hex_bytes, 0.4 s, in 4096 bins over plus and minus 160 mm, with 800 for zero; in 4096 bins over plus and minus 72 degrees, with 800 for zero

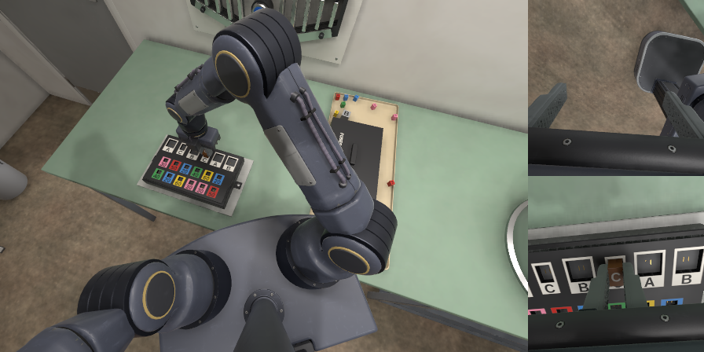R -187 674 387, 0 100 0, 94 0 -33, 15. L -495 388 16, 0 100 0, 94 0 35, 110. Base. Head -15 66. Camera 744, 0 91 41, 100 0 0

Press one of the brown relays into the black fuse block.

7FC80282F800800800FFF7F47FE7FE800800800000800800800800800
